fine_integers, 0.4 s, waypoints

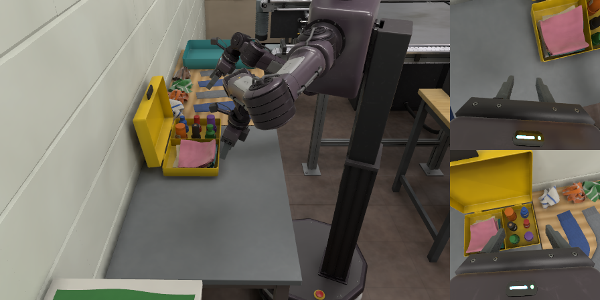R 536 -63 259, 57 17 -80, 29 -96 0, 87. L 318 279 191, 32 2 -95, 8 -100 0, 47. Base. Camera -88 1172 905, 34 -74 -59, -91 -41 -2
53615,-6348,25891,-28646,-4325,-9528,8688,31751,27863,19143,-30893,-1261,-5013,4692,0,0,0

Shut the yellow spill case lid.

56035,-1575,28194,-28565,-4649,-9352,9388,30181,30383,19099,-30848,-1474,-4876,4692,1,1,-3
